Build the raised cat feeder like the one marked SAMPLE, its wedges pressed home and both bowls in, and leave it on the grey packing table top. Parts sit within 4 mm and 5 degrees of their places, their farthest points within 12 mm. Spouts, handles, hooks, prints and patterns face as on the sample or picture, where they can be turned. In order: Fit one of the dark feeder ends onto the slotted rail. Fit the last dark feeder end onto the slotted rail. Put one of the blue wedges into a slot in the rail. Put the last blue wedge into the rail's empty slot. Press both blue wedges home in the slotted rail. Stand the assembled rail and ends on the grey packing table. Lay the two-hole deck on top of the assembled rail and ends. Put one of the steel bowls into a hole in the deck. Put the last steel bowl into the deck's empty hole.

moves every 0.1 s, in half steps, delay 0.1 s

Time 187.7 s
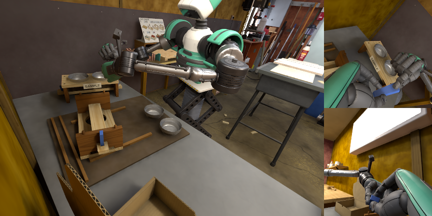C532 R453556431556540427477424440000t515536624i517556626m507543569r490540561l479540555e469577551 L456560421513534593595469498004t516467624i516441625m506455566r490458558l479459553e558539372

hold
Rm500500497r500501497l500500498 Lt500501500i500498500
Lt500502500i499497500
Rt502515495m500501497l500501499 Lt500505500i499493500m500500501r500500501l500500501
Rt503515495r499501499 Lt499510500i499489500m500500502r500500502
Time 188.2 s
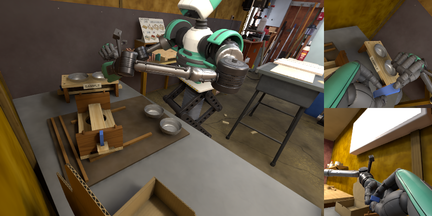C532 R453556431556540427477423440000t514536624i517556626m507543565r491541557l479540552e469576551 L456560421513534593595469498007t516469624i516439626m506456566r490458558l479459553e558539372

Lt499508500m500499504l500500503
Lm500499504r500500502l501502505
Rr500502499l500501499 Lm500500502r500500502l501502503
Lm500500502r500500502l501501503
R499498502 Lm500500502r500500502l500500502
